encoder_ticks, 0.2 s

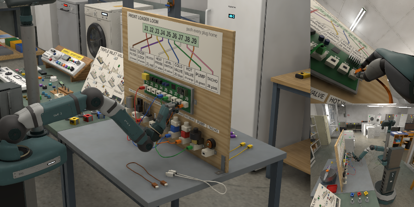R joints -75 72 70 -96 11, 241 748 253, 15 98 13, 12 -15 98, 0, tips 13 36 125, 17 58 126, 6 45 63. Torso joints 668. Base. Camera 1663 -769 995, -68 65 -33, 69 72 -1
1196,2868,2845,952,2171,0,13,36,125,17,58,126,6,45,63,668,0,0,2048

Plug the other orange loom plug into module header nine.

1193,2873,2834,960,2169,0,16,52,119,19,41,120,6,45,63,668,0,0,2048
